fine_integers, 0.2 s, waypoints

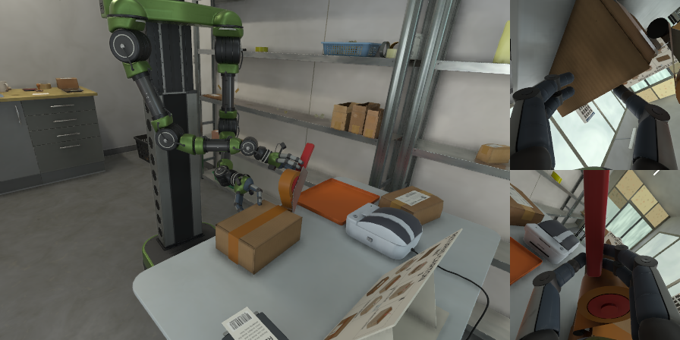R 603 232 240, 97 26 3, 16 -66 73, 16, tips 0 -17 145, 12 17 146, -12 14 145. L 550 36 91, 88 -25 -41, 47 59 65, 56, tips 0 36 146, 12 -38 146, -12 -38 147. Base. Camera 1329 -574 666, -72 57 -39, 61 79 4
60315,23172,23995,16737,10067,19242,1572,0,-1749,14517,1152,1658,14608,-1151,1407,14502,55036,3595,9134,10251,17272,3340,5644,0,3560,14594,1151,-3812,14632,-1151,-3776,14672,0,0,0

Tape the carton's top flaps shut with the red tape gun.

59721,25462,27582,16256,10471,18904,111,0,1353,12862,1151,-887,13422,-1152,-269,13798,54578,3816,10232,10272,17417,3173,4982,0,2870,14426,1152,-3875,14663,-1152,-3757,14676,3,-24,0
